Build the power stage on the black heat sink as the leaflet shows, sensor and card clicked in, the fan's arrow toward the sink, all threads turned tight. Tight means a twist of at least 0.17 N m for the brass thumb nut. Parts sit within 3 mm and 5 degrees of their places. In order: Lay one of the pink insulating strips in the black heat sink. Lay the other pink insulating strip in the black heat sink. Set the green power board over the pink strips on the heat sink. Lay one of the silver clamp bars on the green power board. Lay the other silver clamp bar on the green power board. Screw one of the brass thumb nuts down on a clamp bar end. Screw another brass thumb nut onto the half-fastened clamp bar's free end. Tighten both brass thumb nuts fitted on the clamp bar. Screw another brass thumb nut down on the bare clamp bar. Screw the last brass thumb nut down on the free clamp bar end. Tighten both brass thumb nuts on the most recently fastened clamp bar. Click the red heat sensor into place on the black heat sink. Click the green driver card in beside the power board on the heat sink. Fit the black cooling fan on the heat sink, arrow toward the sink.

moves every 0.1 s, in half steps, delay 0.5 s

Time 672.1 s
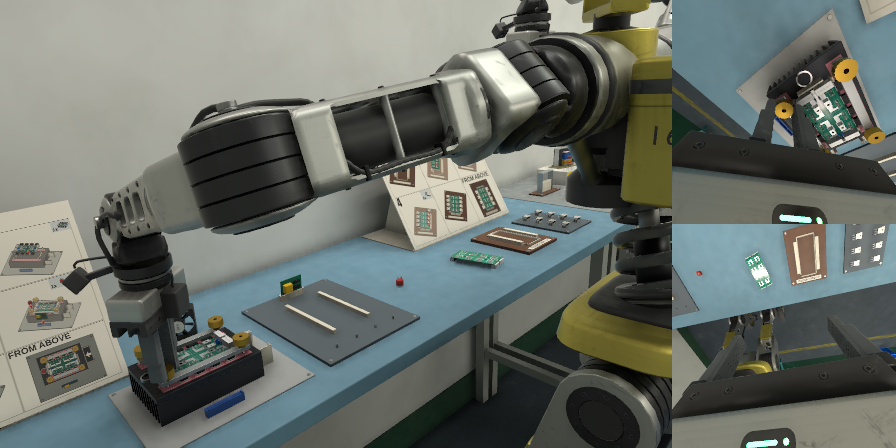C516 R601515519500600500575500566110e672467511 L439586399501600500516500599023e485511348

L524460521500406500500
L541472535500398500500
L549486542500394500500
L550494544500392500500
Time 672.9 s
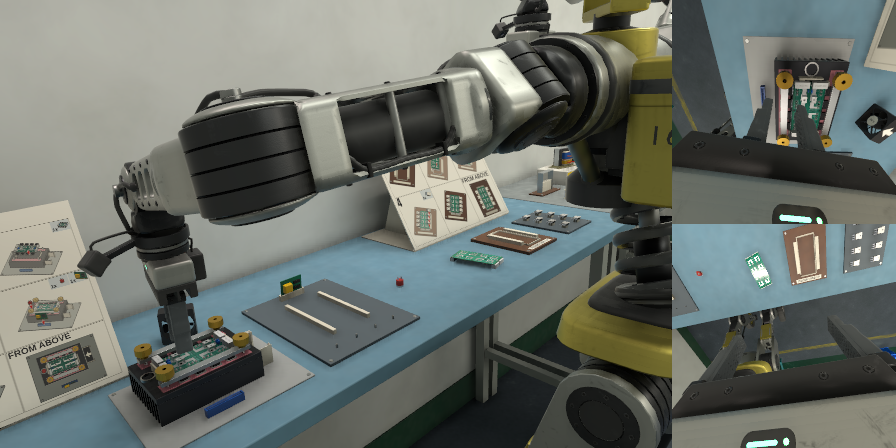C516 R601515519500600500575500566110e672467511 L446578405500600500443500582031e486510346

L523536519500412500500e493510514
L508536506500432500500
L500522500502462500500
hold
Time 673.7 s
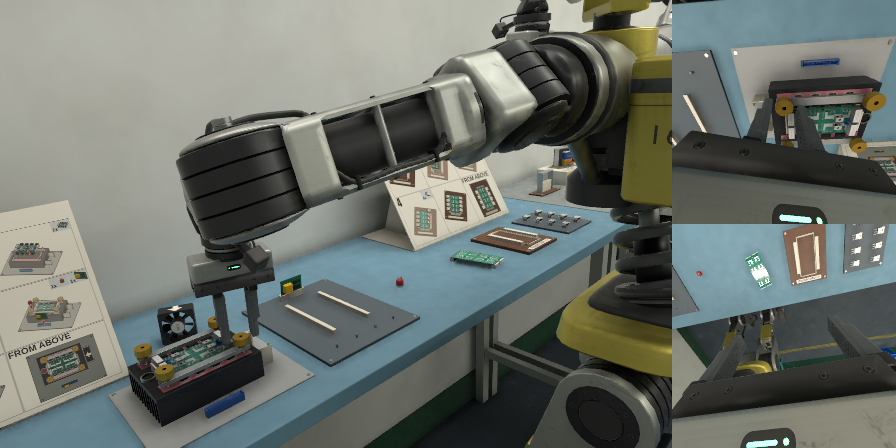C516 R601515519500600500575500566110e672466511 L461586418500600500411500455031e483515352

hold
L500500500500500500480
hold
hold
hold
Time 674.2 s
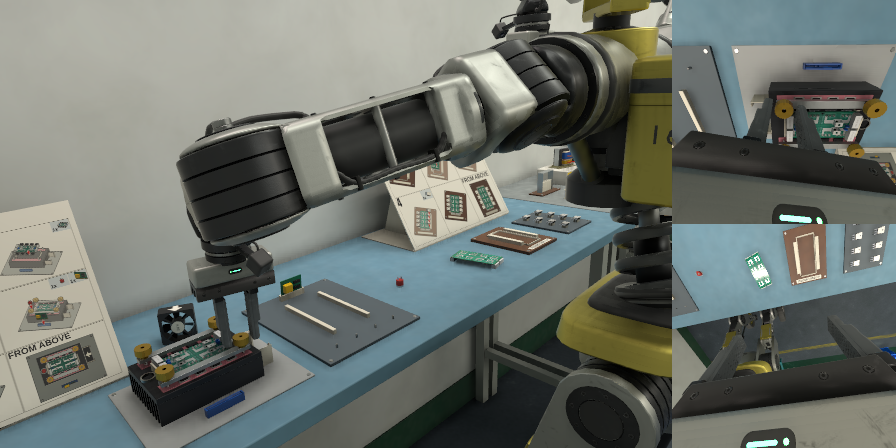C516 R601515519500600500575500566110e672466511 L461586418500600500411500455031e483515352

L500500500500528500500
L500500500500574500500
L500500500500608500500
L500500500500618500500
L500500500500620500500
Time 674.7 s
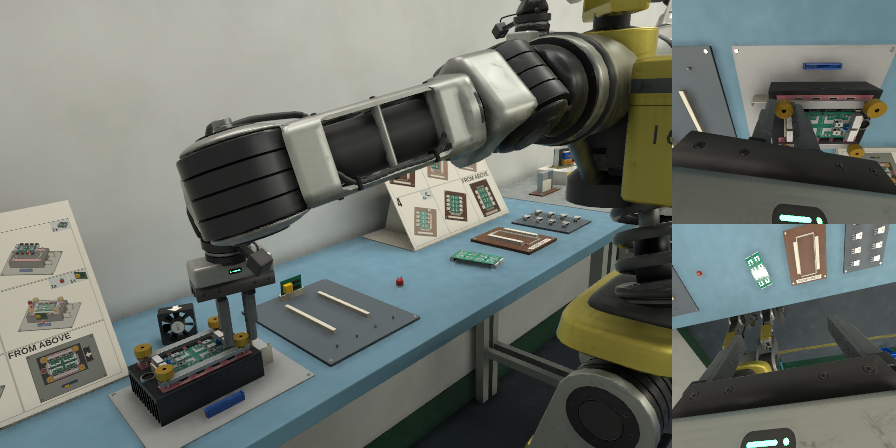C516 R601515519500600500575500566110e672466511 L461586418500600500411500454023e483515352

L500500500500618500500
L500500500500618500500
L500500500500620500500
L500500500500620500500
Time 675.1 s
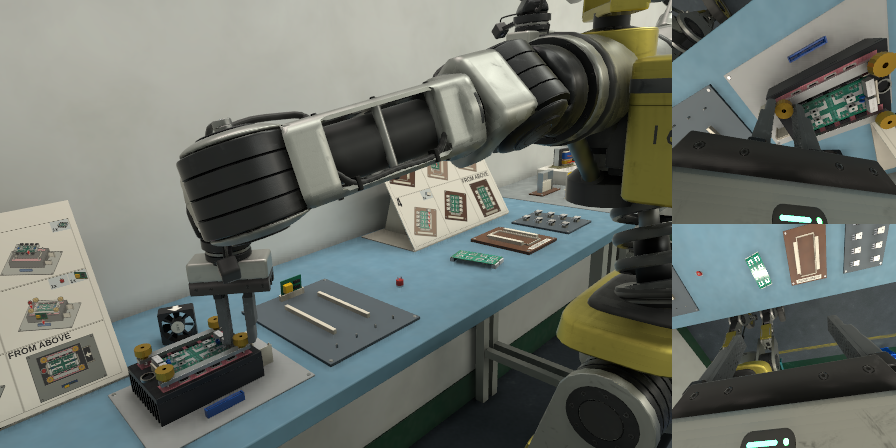C516 R601515519500600500575500566110e672466511 L461586418500600500403500523024e483515352

L500500500500620500500
L500500500500618500500
L500500500500618500500
L500500500500620500500
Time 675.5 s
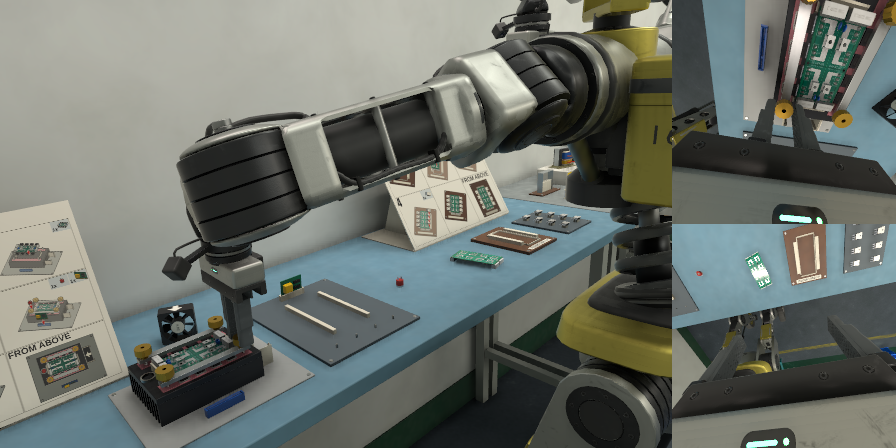C516 R601515519500600500575500566110e672466511 L461586418500600500457500590024e483515352

L500500500500620500500
L500500500500592500500
L500500500500544500500
hold
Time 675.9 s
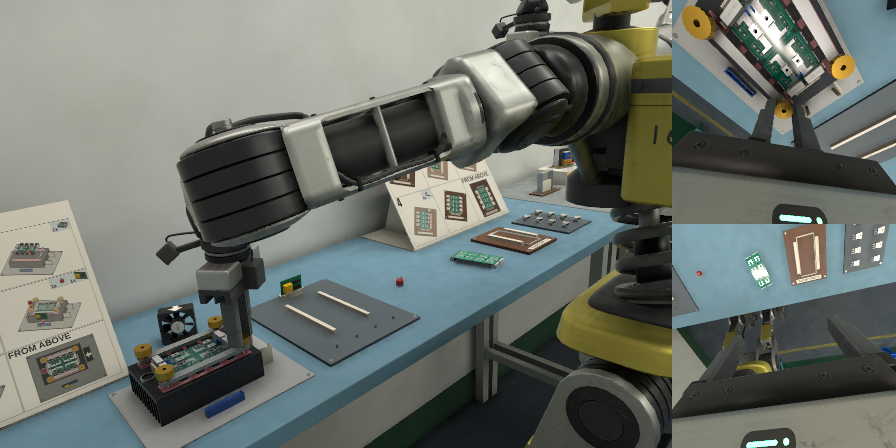C516 R601515519500600500575500566110e672466511 L461586418500600500544500590023e483515352

hold
L500500500500502500510
L500500500500502500508
hold
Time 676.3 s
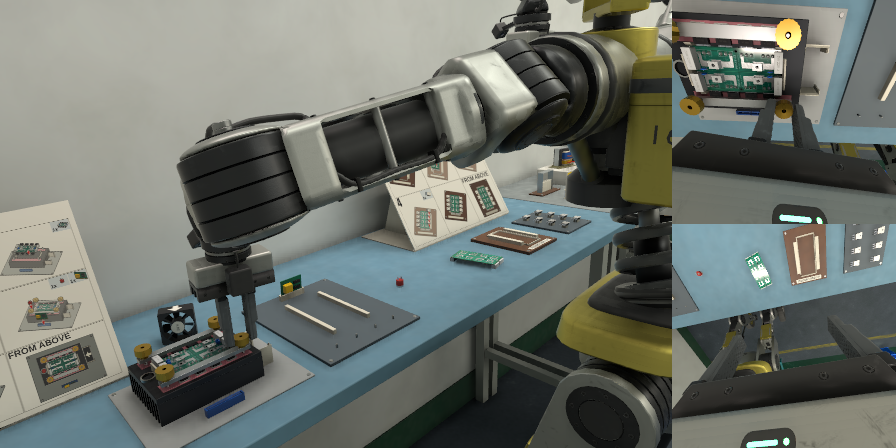C516 R601515519500600500575500566110e672466511 L461586418500600500589500547023e483515352

hold
L500498498500492500500
L498484499500456500500
L495470495500418500500
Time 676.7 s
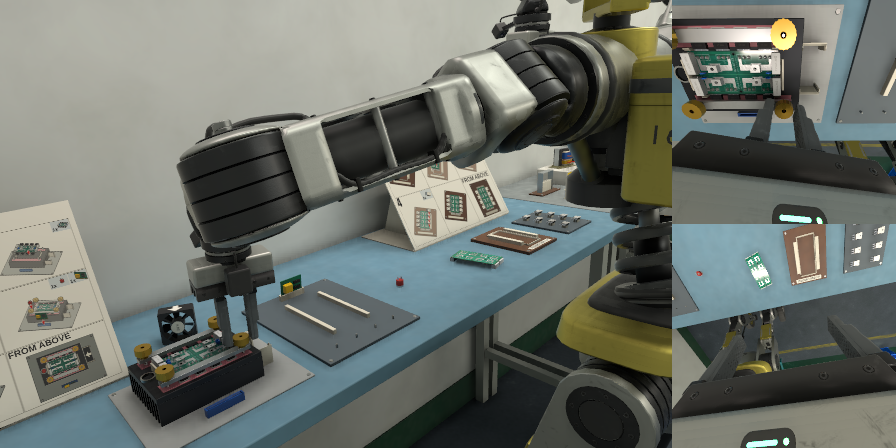C516 R601515519500600500575500566110e672466511 L461586418500600500589500545031e483515352

L487470489500400500500
L479480482500396500500
L474486477500396500500
L474492475500396500500
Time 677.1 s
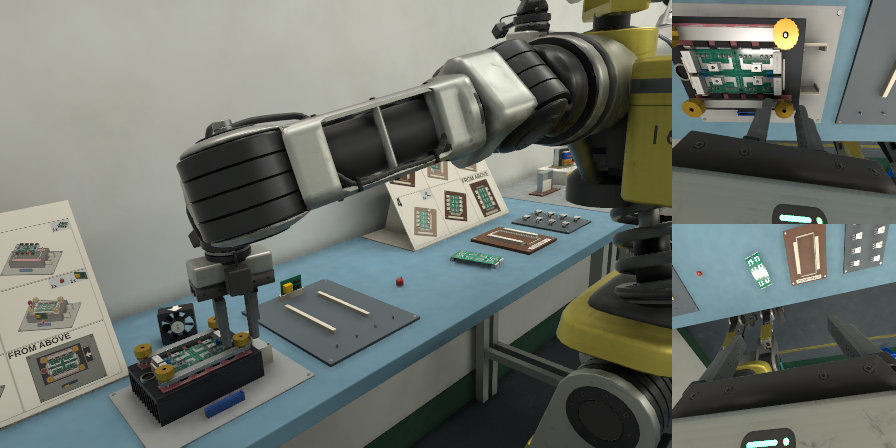C516 R601515519500600500575500566110e672466511 L461584418500600500582500558031e483515351

L471496474500394500500
L469498474500394500500
L469498474500396500500
L471500474500396500500
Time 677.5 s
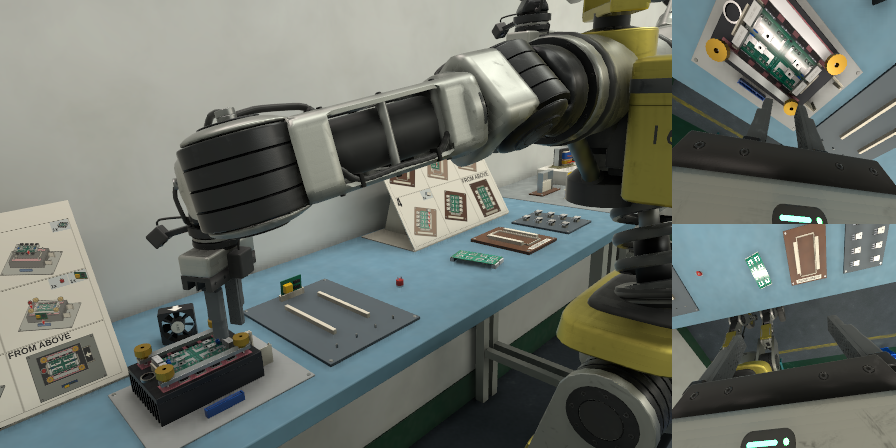C516 R601515519500600500575500566110e672466511 L457580415500600500528500596031e484513350

L472500476500396500500
L472502476500396500500
L472504476500396500500
L472508476500396500500
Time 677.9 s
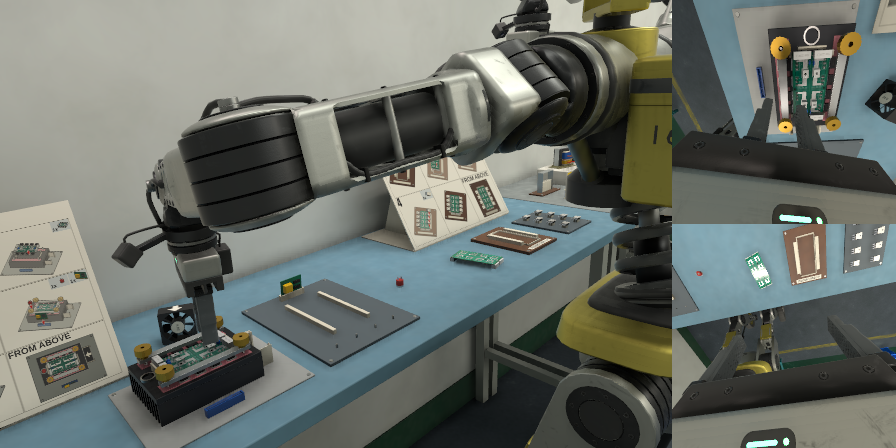C516 R601515519500600500575500566110e672466511 L450579409500600500442500581031e485511347

L474514477500396500500
L479520480500396500500
L487526489500400500500e495500503
L495530495500412500500
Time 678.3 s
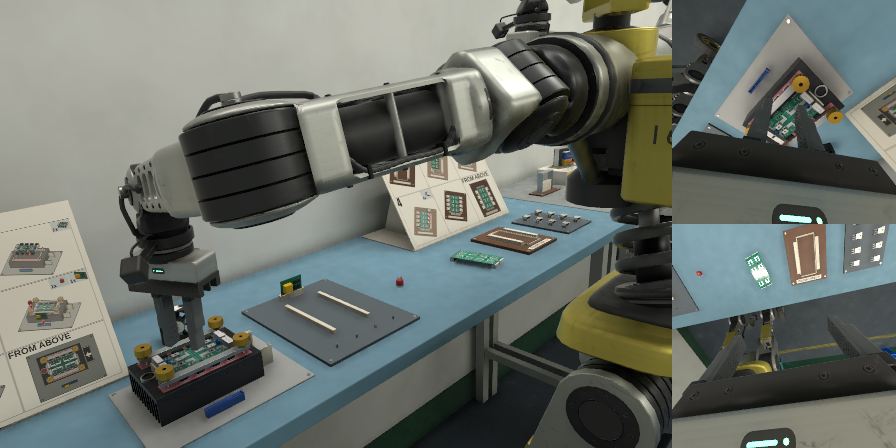C516 R601515519500600500575500566110e672466511 L444579404500600501401500515031e486510346

L498518500500446500500
hold
hold
hold
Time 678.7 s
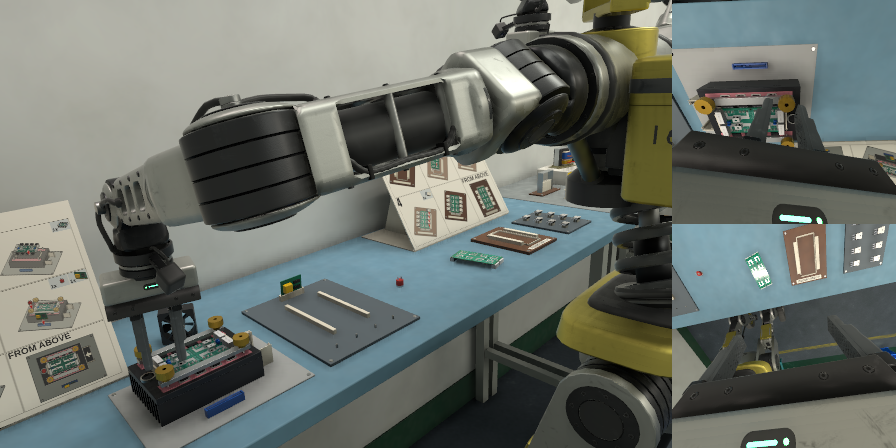C516 R601515519500600500575500566110e672466511 L439583400500600500414500448031e486511346

L500500500500500500480
hold
hold
hold
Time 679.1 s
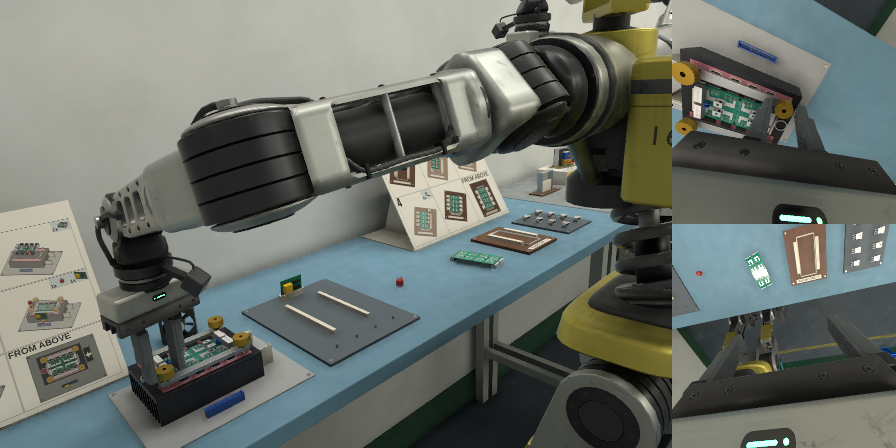C516 R601515519500600500575500566110e672467511 L439586399500600500436500423031e485511348

L500500500500528500500
L500500500500574500500
L500500500500608500500
L500500500500618500500
L500500500500618500500
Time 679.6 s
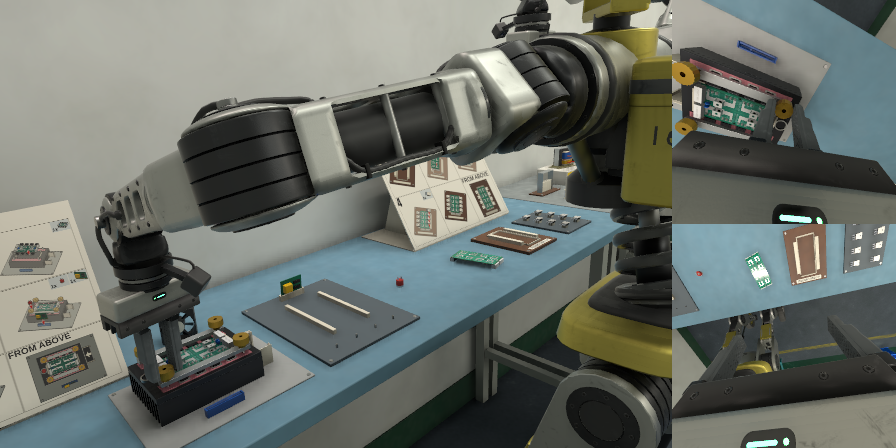C516 R601515519500600500575500566110e672467511 L439586399500600500436500423023e485511348

L500500500500620500500
L500500500500620500500
L500500500500620500500
L500500500500618500500
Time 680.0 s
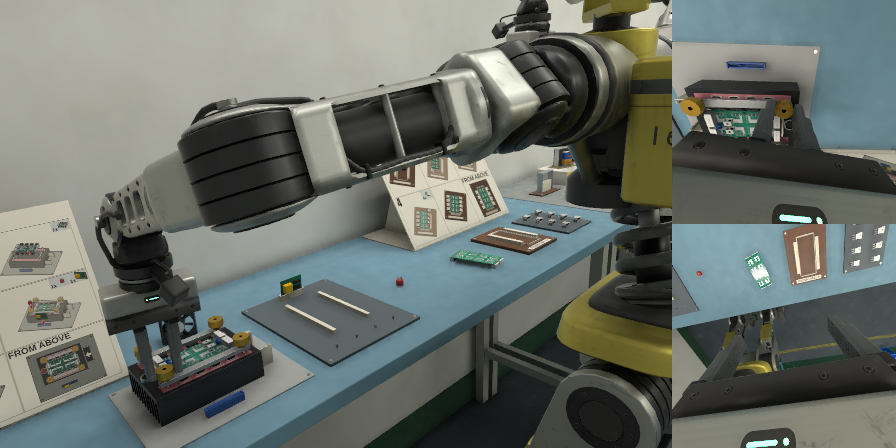C516 R601515519500600500575500566110e672467511 L439586399500600500404500472024e485511347

L502500500500618500500
L500500500500620500500
L500500500500620500500
L500500500500620500500
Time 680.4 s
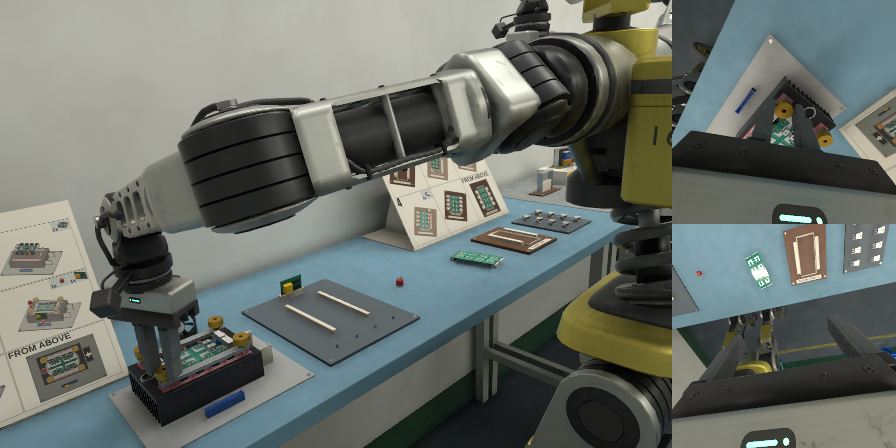C516 R601515519500600500575500566110e672467511 L439586399500600500418500558023e485511348

L500500500500618500500
L500500500500592500500
L500500500500546500500
hold
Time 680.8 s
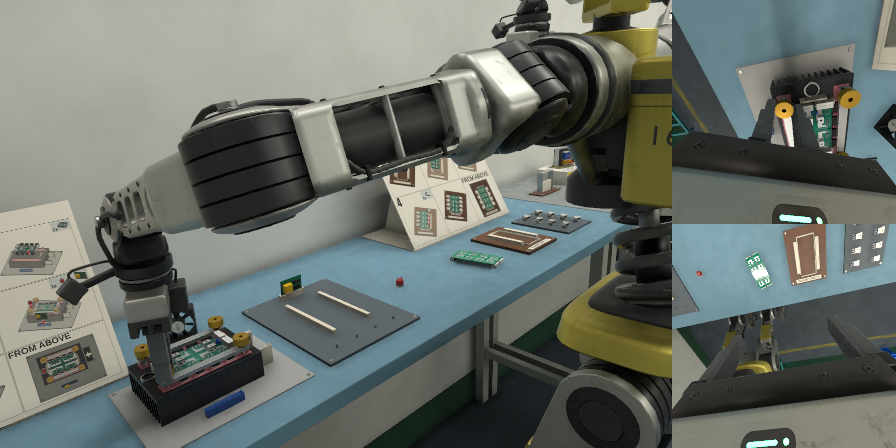C516 R601515519500600500575500566110e672467511 L439586399500600500494500600024e485512347

hold
L500500500500500500510
L500500500500500500505
hold
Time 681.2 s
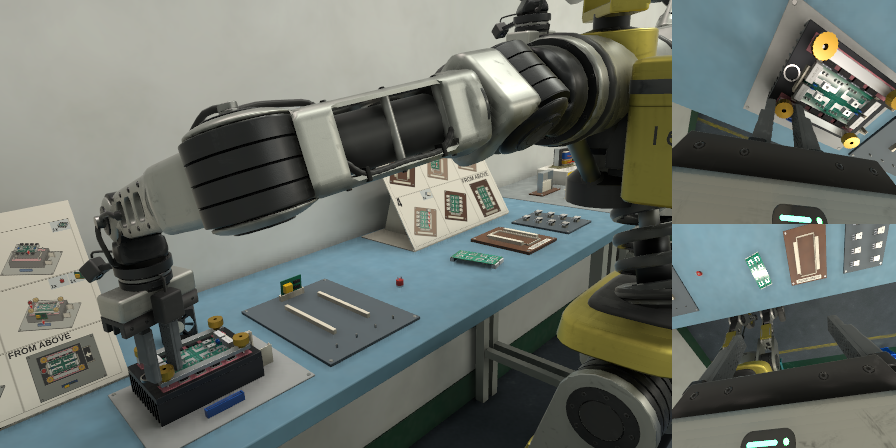C516 R601515519500600500575500566110e672467511 L439586399500600500563500578023e485512348

hold
L500496502
L505478505
L514458515
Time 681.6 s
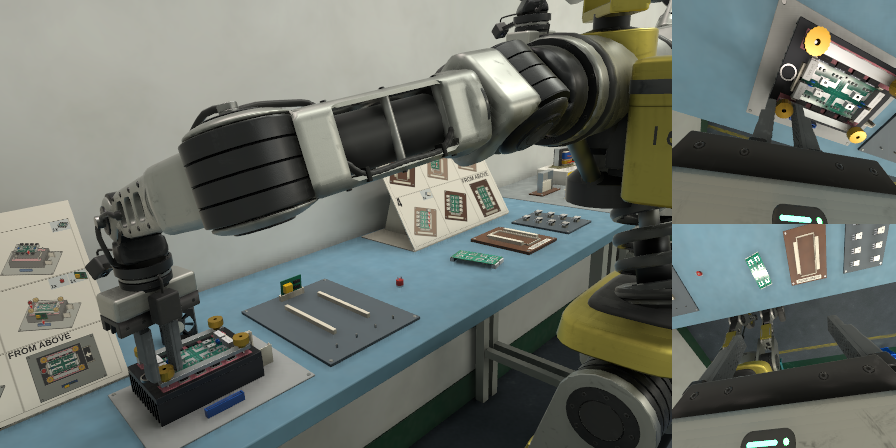C516 R601515519500600500575500566110e672467511 L439586399500600500564500577027e485512348

L539458544
L566472571500498500500
L580486586500496500500e485512524
L585496589e480520538
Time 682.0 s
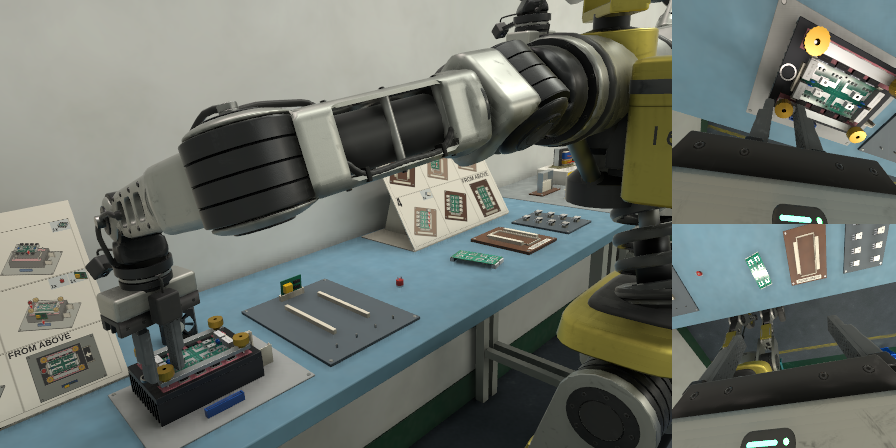C516 R601515519500600500575500566110e672467511 L439585400500600500564500577028e485511347

L588498592500498498500e477530549
L588500592500498498500e475534559
L586500593500496500500
L588500592
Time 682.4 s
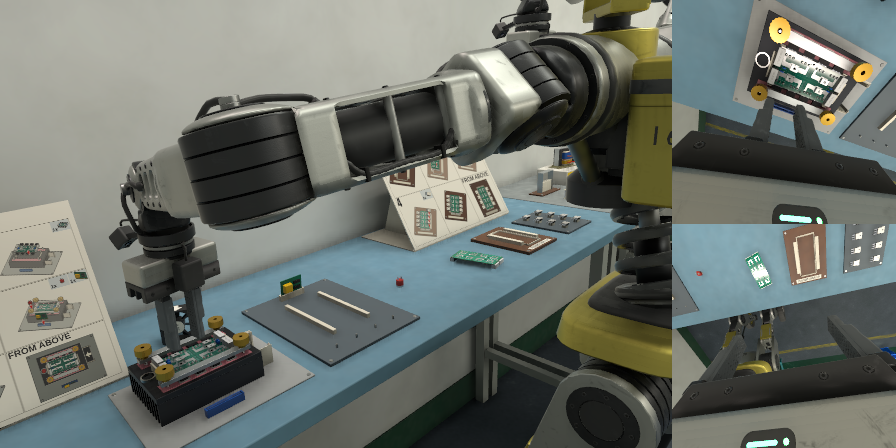C516 R601515519500600500575500566110e672467511 L448578409500600500564500577028e485511348

L588502592
L586500593502498500500
L588500592502496500500
L588500592500496498500
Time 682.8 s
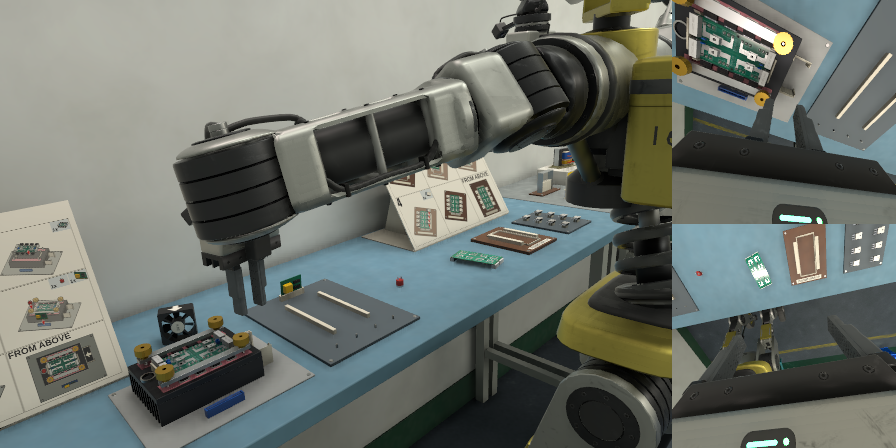C516 R601515519500600500575500566110e672467511 L467577428500600499562500578028e480517358

L586500593
L588500592500498500500
L588500592
L585504591500498500500
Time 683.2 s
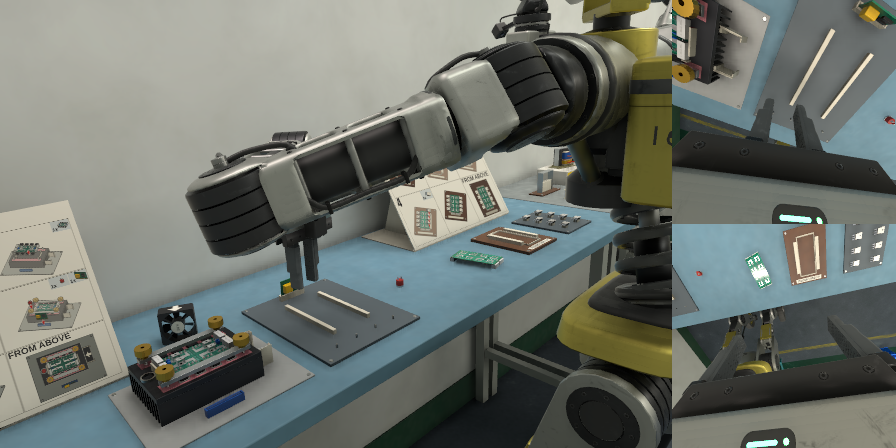C516 R601515519500600500575500566110e672467511 L489577451500600500560500580028e477528384

L583516587502496500500
L574528579
L555546559
L536558537
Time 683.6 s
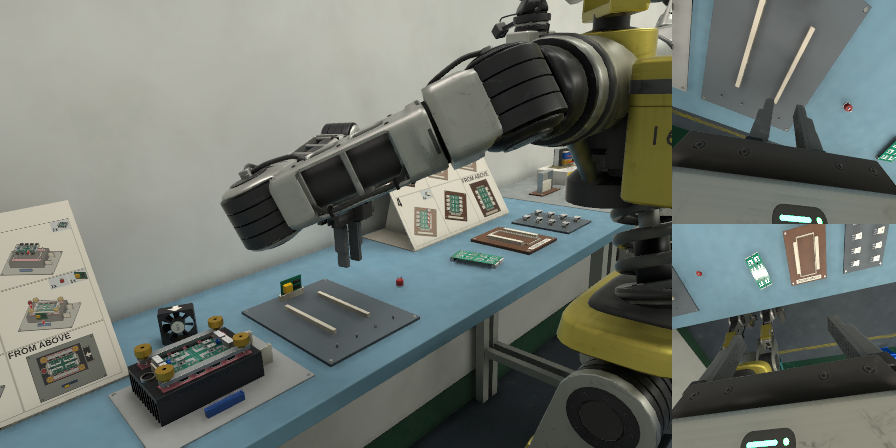C516 R601515519500600500575500566110e672467511 L508577472500600499559501581028e482534410

L517556519
L506544507500498500500
L500524500
hold
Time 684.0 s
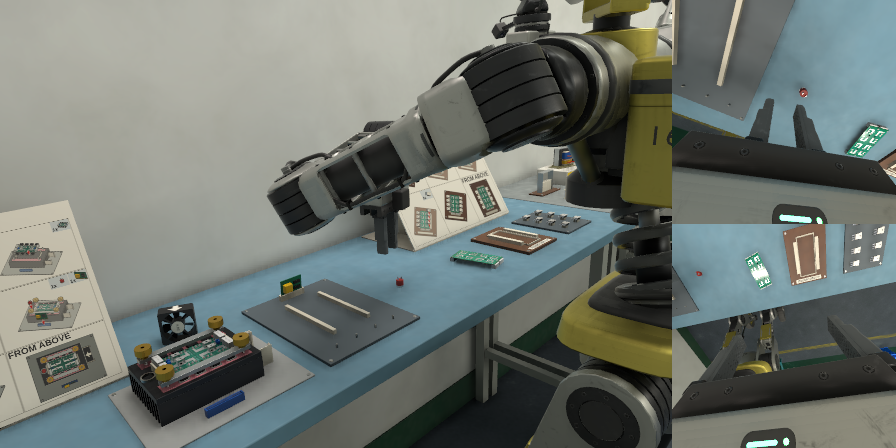C516 R601515519500600500575500566110e672467511 L525582490500600499557500582028e493537428

hold
hold
Re499508496 L500520500e500516498
L500536500
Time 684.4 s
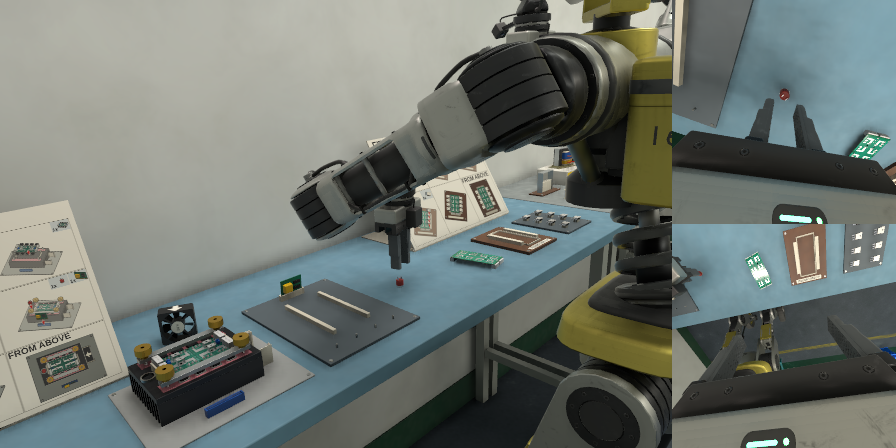C516 R601515519500600500575500566110e672467511 L529592494500600499556501583028e497541430

L498532500
L498520500
L500516500
L500512500
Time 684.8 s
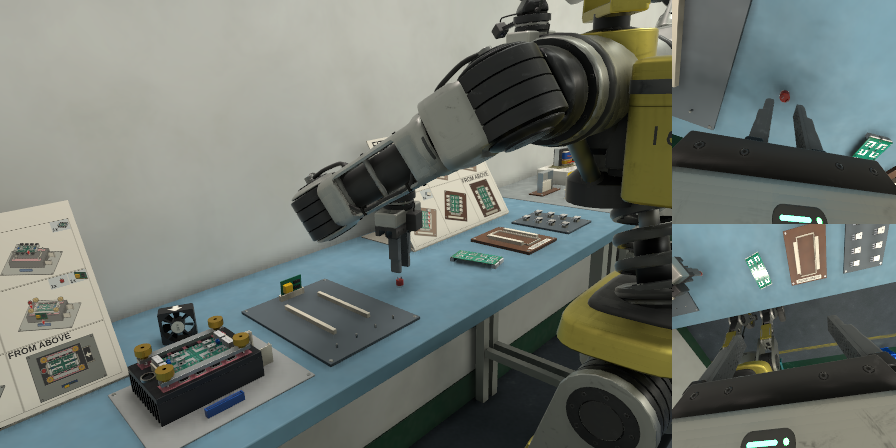C516 R601515519500600500575500566110e672467510 L529593494500600499556500583028e496542429

hold
hold
hold
L500500500502500500479
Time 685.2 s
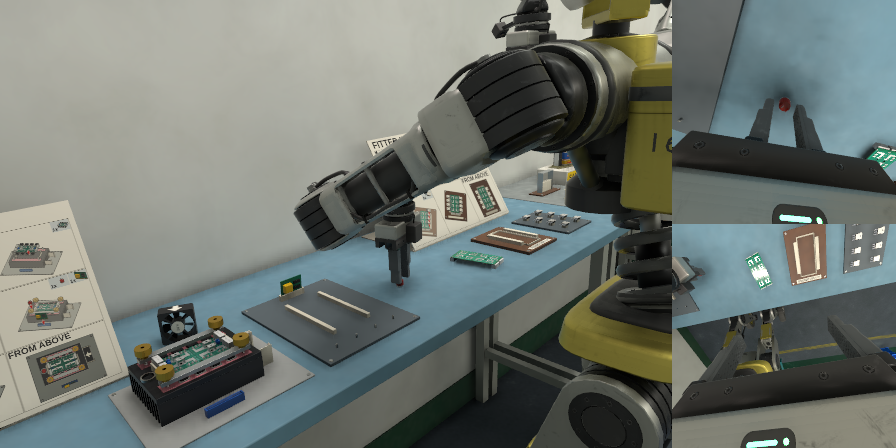C516 R601515519500600500575500566110e672468510 L528600493500600499556501583028e497544429

hold
hold
hold
L500486500
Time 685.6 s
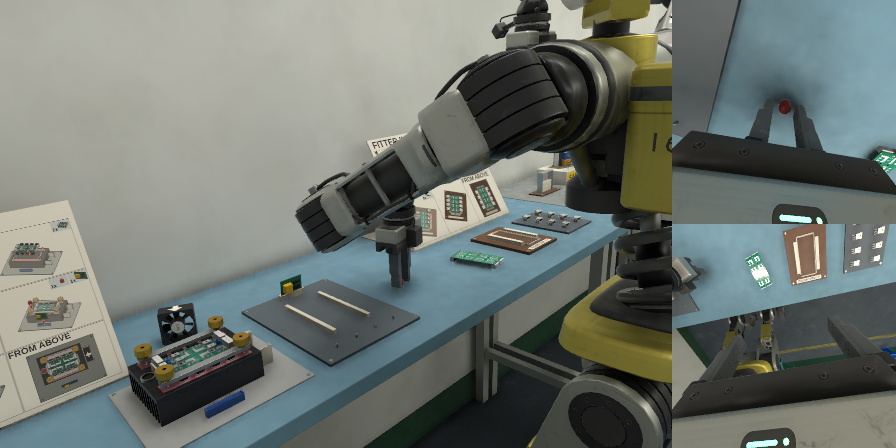C516 R601515519500600500575500566110e672468510 L528601493500600499556501583028e498545429

L498460499
L490432492500482500500
L476412479498450500500
L458414461498420499500e462472468
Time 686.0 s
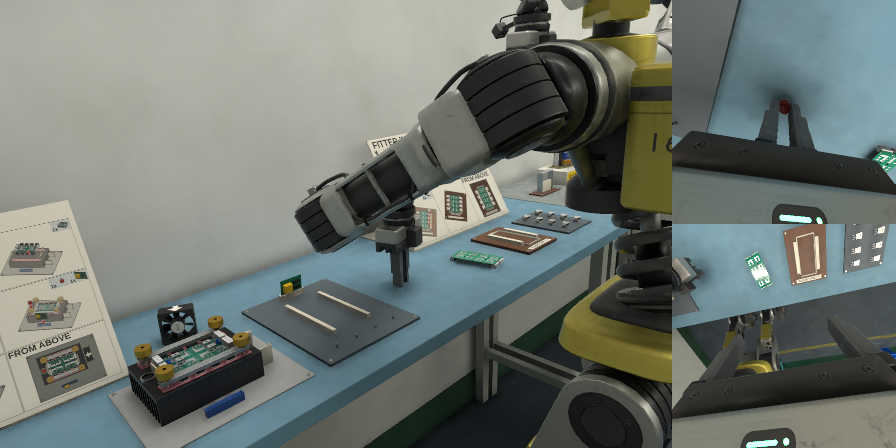C516 R601515519500600500575500566110e672468510 L528601493500600500556500583014e497545428

L435434442500400498500e445464443
L419460427500390500500e440464420
L413482420498388499500e451482407
L411496419498388499500
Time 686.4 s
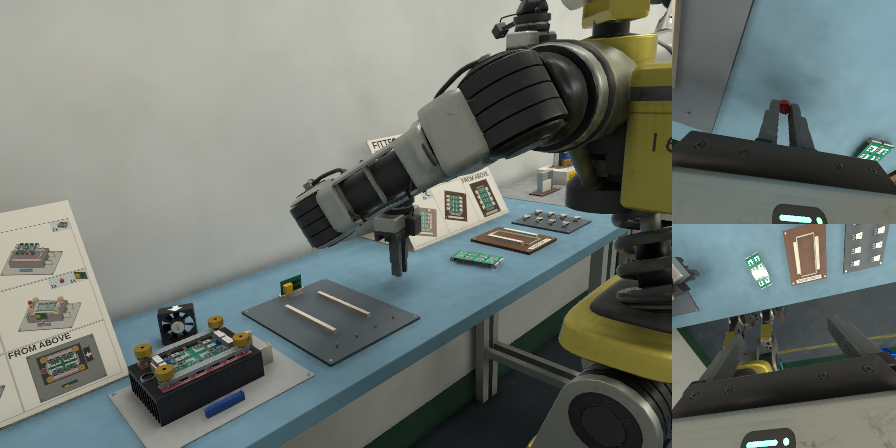C516 R601515519500600500575500566110e672468510 L527590492500600500547500588014e494541427

L411500419498388500500
L411500419498388500500
L411502419500388500500
L409502419500388500500
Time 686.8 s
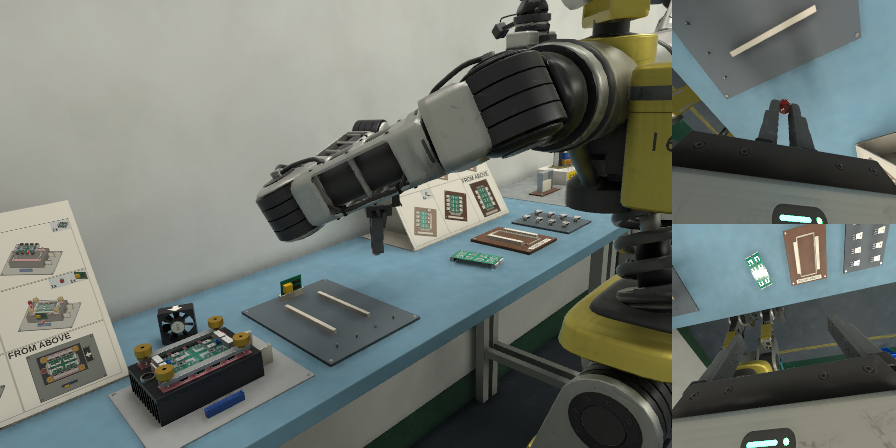C516 R601515519500600500575500566110e672468510 L514577481500600501483499599014e484535416

L411500419500388500500
L411500419498388499500
L411500419498388500500
L411502419500388500500e508464432
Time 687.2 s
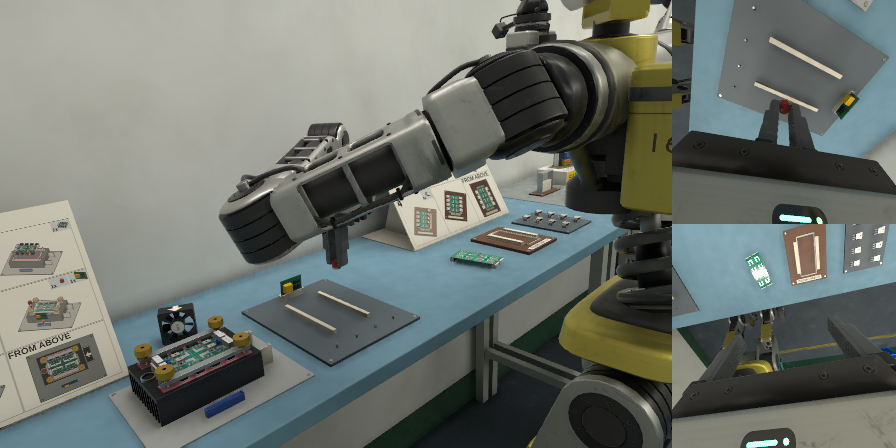C516 R601515519500600500575500566110e672468510 L492577461500600501409500543014e478534388

L409502419500388500500
L409500419500388500500
L411500419500388500500
L413502420499390502500
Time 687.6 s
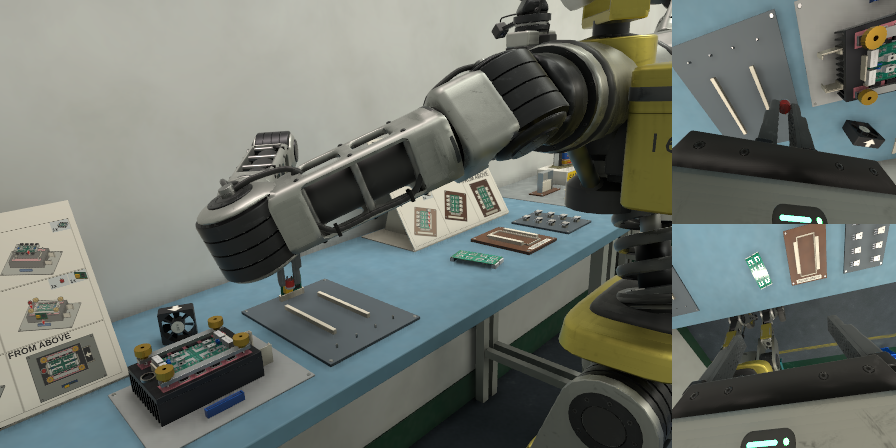C516 R601515519500600500575500566110e672468510 L475577445500600501405500469014e478531373

L413506422499392502500
L421514428500400500500
L435526442500412500500
L458536461498438500500
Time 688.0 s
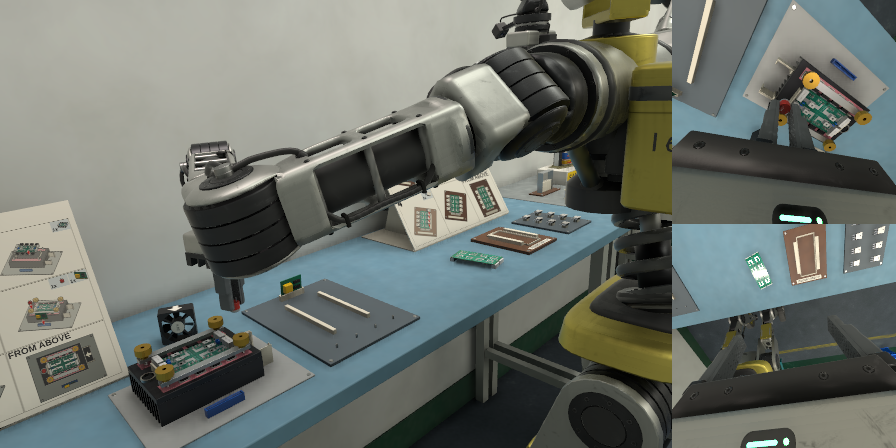C516 R601515519500600500575500566110e672468510 L452577425500600500472500404014e481523358

L481542482499472502500
L495532495
L500516500
hold
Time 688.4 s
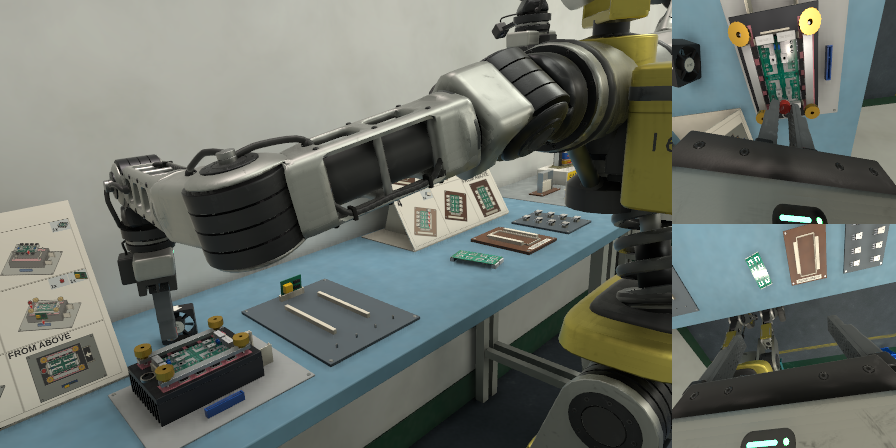C516 R601515519500600500575500566110e672468510 L434579408500600500548500413014e482521355

hold
hold
L500502500
L498504500
